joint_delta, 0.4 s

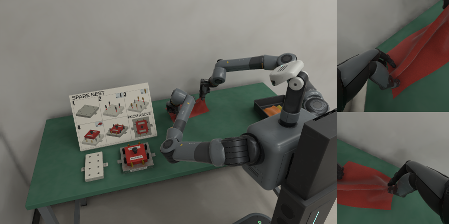R joints 106 47 -103 75 -94 50 -102, 693 -42 905, 6 25 -97, 96 -29 -2, 0, tips 15 34 125, 23 47 124, 6 44 67, -13 42 59. L joints 53 43 -45 91 42 -74 44, 696 147 838, -2 0 -100, -100 9 2, 22, tips 17 -20 124, 26 -74 125, 6 -44 75, -13 -40 67. Torso joints 520. Base. Camera -461 745 1778, 74 -35 -58, -47 -88 -6

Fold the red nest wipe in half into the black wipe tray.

R499497500498499500502500t502510497i499495498m500500500r500500500 L496502501506500498502489t500492500i499508500m500500500r500500500
